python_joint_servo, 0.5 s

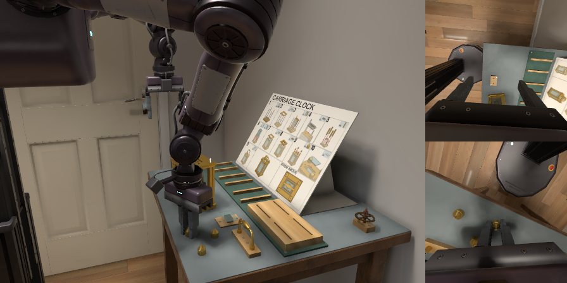R joints 76 33 -125 110 -52 -25 -49, 311 -134 12, 0 0 -100, -51 86 0, 16. L joints 113 62 -122 136 -74 -1 71, 330 230 222, 0 0 -100, 100 1 0, 91. Torso joints 881. Base. Camera 168 -739 411, 30 91 -28, 95 -32 0
right.servo_j([1.318, 0.582, -2.176, 1.915, -0.911, -0.437, -0.858])
right.gripper.move(0.016)
left.servo_j([1.976, 1.082, -2.135, 2.365, -1.296, -0.011, 1.238])
left.gripper.move(0.091)
torso.move(0.881)
base.move(0.000, 0.000, 0.000)

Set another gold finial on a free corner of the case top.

right.servo_j([1.451, 0.598, -2.153, 2.055, -1.019, -0.379, -0.978])
right.gripper.move(0.000)
left.servo_j([1.977, 1.084, -2.135, 2.367, -1.297, -0.011, 1.238])
